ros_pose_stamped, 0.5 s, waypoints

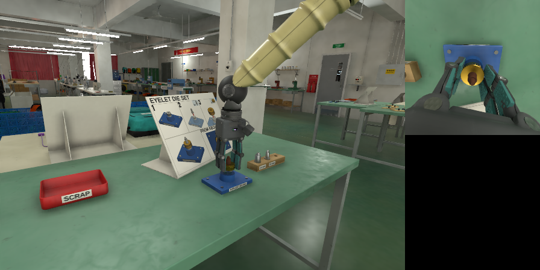R 730 -150 70, 1 -1 -100, 53 85 0, 41. Base. Camera 417 430 334, 56 -78 -26, -81 -59 3
pose: {position: {x: 0.7296, y: -0.1502, z: 0.0702}, orientation: {x: 0.277, y: 0.961, z: -0.002, w: 0.004}}
gripper: {position: 0.0405}
base: {forward: 0.0000, left: 0.0000, turn_left: 0.000}

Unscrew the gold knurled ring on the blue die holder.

pose: {position: {x: 0.7288, y: -0.1507, z: 0.0691}, orientation: {x: -0.278, y: 0.960, z: 0.000, w: -0.003}}
gripper: {position: 0.0280}
base: {forward: 0.0001, left: 0.0000, turn_left: 0.000}
